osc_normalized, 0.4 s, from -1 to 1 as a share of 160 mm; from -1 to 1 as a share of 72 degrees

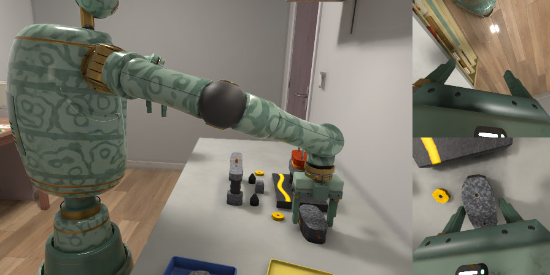R 456 -573 27, 0 0 -100, 76 -65 0, 75. L 382 219 183, 0 0 -100, -15 99 0, 110. Base. Camera -146 -972 422, 54 80 -26, 83 -55 2

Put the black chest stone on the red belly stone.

[-0.001, -0.001, -0.003, 0.000, 0.000, 0.000, -0.06, 0.000, 0.000, 0.000, 0.000, 0.000, 0.000, -1.00, 0.000, 0.000, 0.000]
